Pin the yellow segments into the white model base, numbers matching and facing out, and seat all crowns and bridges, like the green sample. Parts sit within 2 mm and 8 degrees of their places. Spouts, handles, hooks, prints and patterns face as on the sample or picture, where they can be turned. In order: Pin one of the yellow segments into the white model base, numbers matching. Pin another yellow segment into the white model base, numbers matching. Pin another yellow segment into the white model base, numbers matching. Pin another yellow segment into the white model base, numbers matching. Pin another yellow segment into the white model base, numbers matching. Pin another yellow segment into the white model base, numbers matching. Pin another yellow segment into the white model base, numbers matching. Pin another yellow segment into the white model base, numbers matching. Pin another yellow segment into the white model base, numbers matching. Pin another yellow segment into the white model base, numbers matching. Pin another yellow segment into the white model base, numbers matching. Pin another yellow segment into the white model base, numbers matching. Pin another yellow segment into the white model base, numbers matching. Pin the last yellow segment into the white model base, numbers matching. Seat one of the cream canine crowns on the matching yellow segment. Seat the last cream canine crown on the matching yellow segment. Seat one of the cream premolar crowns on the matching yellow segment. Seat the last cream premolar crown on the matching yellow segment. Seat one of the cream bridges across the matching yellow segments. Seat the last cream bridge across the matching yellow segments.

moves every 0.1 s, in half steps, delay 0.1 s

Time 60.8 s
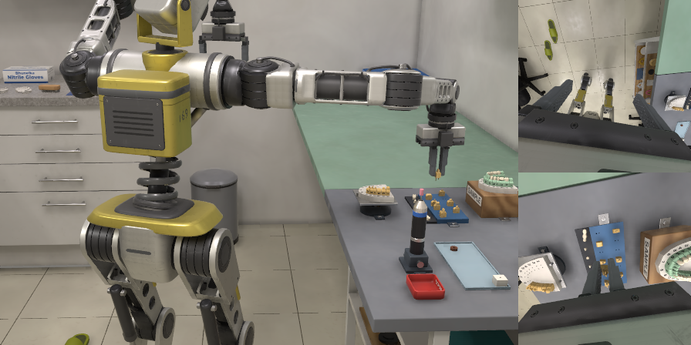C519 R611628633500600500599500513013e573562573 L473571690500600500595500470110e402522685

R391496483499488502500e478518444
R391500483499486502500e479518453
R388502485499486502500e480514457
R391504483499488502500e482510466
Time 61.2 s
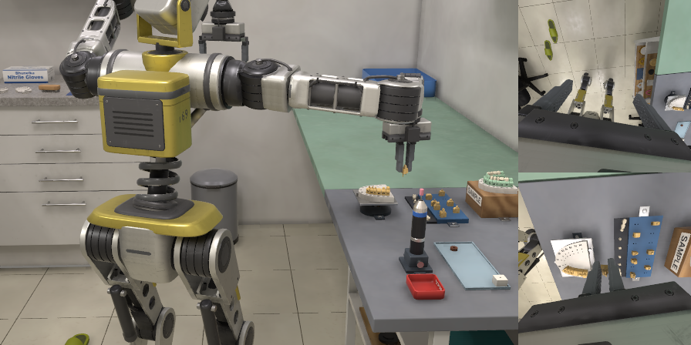C519 R588625629501600501597499522013e568566560 L473571690500600500595500470110e402522685

R407510485499490502500e486512476
R428516489499490502500
R460526494
R486534498
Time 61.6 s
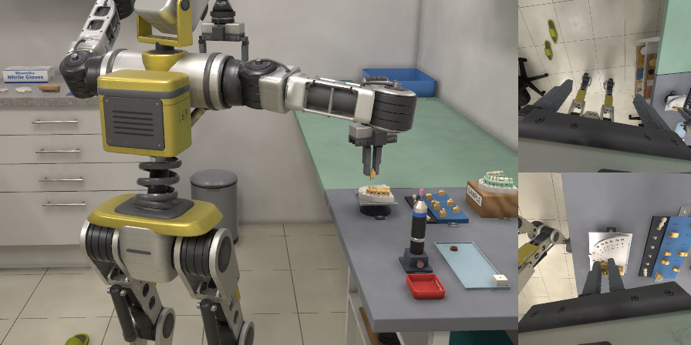C519 R568627626501600501595499531013e565568554 L473571690500600500595500470110e402522685

R498530501
R500522500
hold
hold
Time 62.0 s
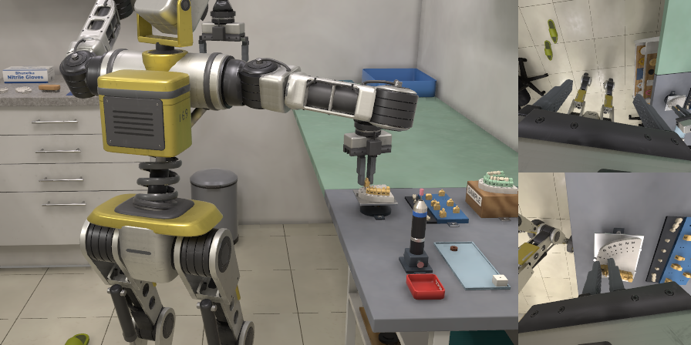C519 R566633626500600500595500531013e565567554 L473571690500600500595500470110e402522685

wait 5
R501502498
R501502496
hold
hold
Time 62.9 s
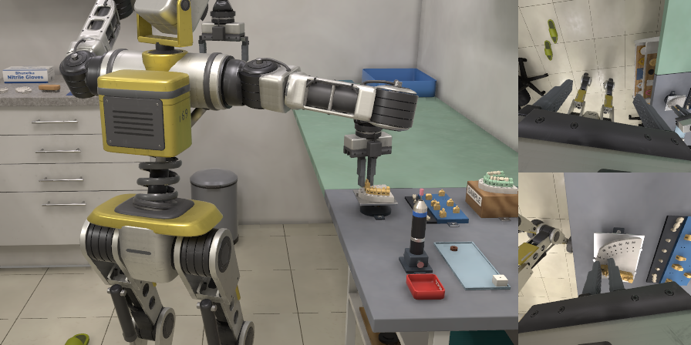C519 R566634625500600500595500531013e565567554 L473571690500600500595500470110e402522685

hold
R500506500
R500510500
R500508500
hold
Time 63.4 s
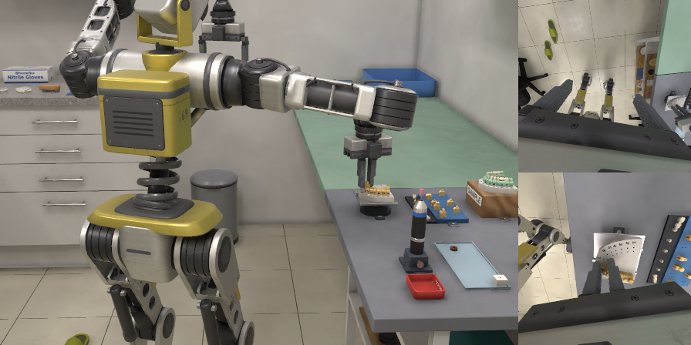C519 R566634625500600500595500531013e565567554 L473571690500600500595500470110e402522685

hold
R500508500
R500514500
R500518500
R500518500
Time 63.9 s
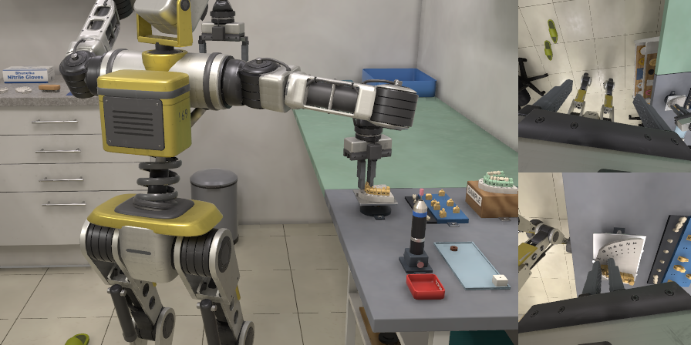C519 R566635625500600500595500531013e566567554 L473571690500600500595500470110e402522685

R501514498
hold
R501504498
R501500498
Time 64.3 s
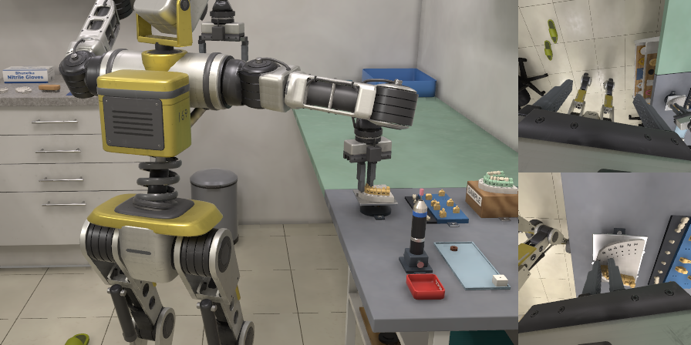C519 R566637626500600500595500531013e566567555 L473571690500600500595500470110e402522685

hold
hold
R500500500498500499510
R500500500498500499506
hold
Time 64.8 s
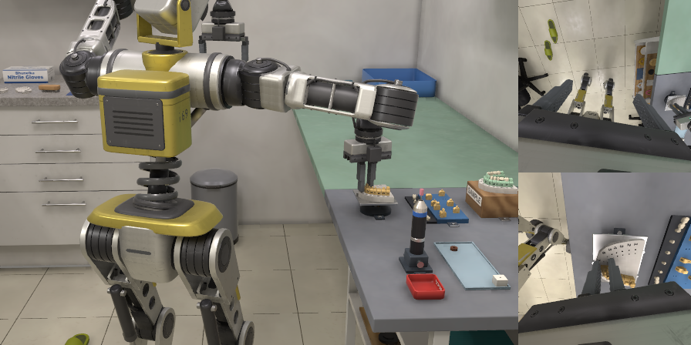C519 R566637625500600500595500531023e566567555 L473571690500600500595500470110e402522685

hold
R500496500
R500476500
R505460497
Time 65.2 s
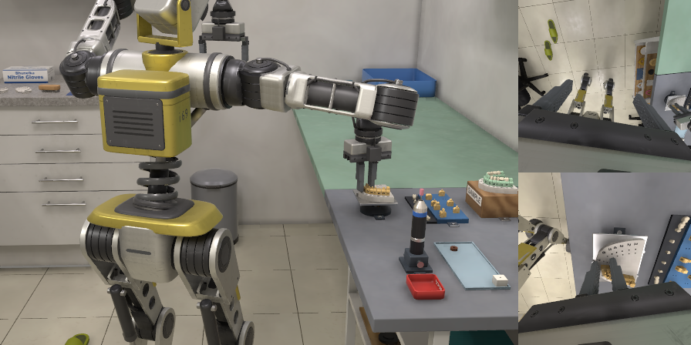C519 R566636625500600500595500531019e566566555 L473571690500600500595500470110e402522685

R532464488500506500500
R563476480500512500500e488514482
R586490471499514502500
R596500468500516500500
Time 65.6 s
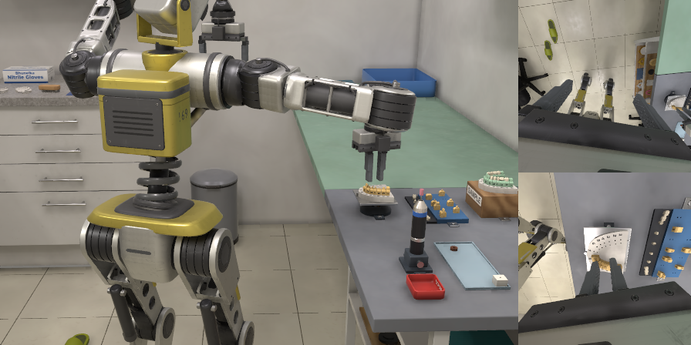C519 R574629623500600500596500527019e564568552 L473571690500600500595500470110e402522685

R598504466500516500500
R600506467500516500500
R600516467501516498500e508502515
R593528469501516498500
